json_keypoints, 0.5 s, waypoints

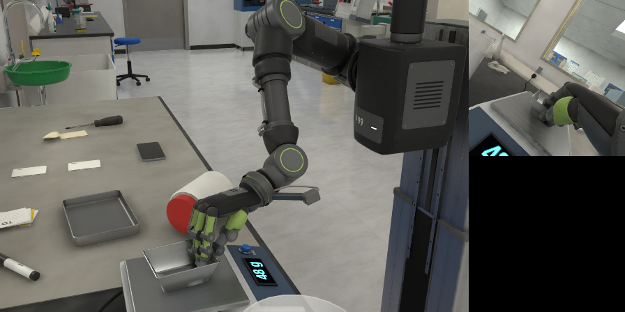R 514 191 108, 44 32 -84, 85 15 50, 0, tips 16 43 113, 26 60 112, 7 57 115, -12 46 64, -26 44 58. Camera 673 854 533, -27 -89 -35, -96 30 -1
{"arm": {"points": [461.9, 152.1, 208.5, 505.8, 189.3, 102.8, 522.9, 192.3, 112.8], "thumb": [16.0, 43.1, 113.2], "index": [25.5, 60.4, 112.2], "middle": [6.8, 57.4, 115.1], "ring": [-12.1, 46.0, 63.7], "little": [-26.1, 44.4, 57.9]}}

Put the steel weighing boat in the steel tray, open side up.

{"arm": {"points": [461.9, 152.1, 208.6, 505.8, 189.3, 102.8, 522.8, 192.3, 112.8], "thumb": [25.0, 87.1, 84.2], "index": [22.5, 40.4, 104.2], "middle": [3.9, 32.9, 100.2], "ring": [-12.1, 46.1, 59.2], "little": [-25.1, 44.4, 55.2]}}
